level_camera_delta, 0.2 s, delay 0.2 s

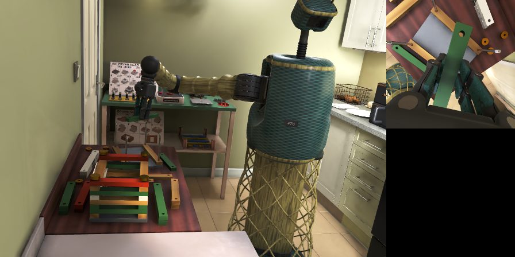R -206 414 1545, -11 99 -13, -74 0 67, 27. Base. Camera 626, 2 29 96, 100 -9 0

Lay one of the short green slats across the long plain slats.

R466503515500534500473 B500500500
